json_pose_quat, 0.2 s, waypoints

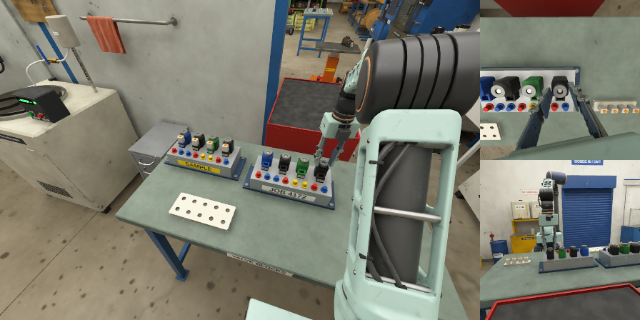R 582 7 146, 0 0 -100, 25 -97 0, 41. Base. Head 17 44. Camera -2 158 641, 69 21 -69, 29 -96 0
{"arm": {"position": [0.582, 0.007, 0.146], "rotation": [0.002, 0.992, 0.126, -0.002], "gripper": 0.041}, "base": [0.000, 0.000, 0.000], "head": [0.292, 0.763]}

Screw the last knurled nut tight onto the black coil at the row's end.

{"arm": {"rotation": [0.002, 0.935, 0.354, -0.001]}}
